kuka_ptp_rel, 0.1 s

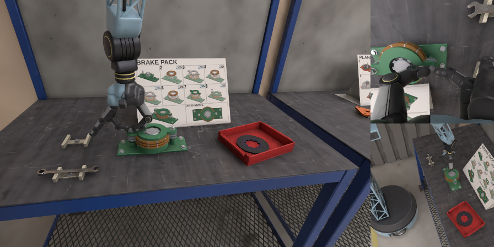R joints 43 70 23 100 -62 24 -55, 629 -261 79, 0 1 -100, 18 98 1, 7, tips 0 -17 157, 30 116 164, 0 14 159, -30 116 164. Torso joints 892. Base. Camera -1 -283 447, 84 -24 -49, -25 -97 4

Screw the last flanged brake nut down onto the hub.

PTP_REL {A1 -1.99, A2 -0.53, A3 -2.20, A4 -0.15, A5 3.71, A6 -1.00, A7 8.46}
GRIP(0.0)
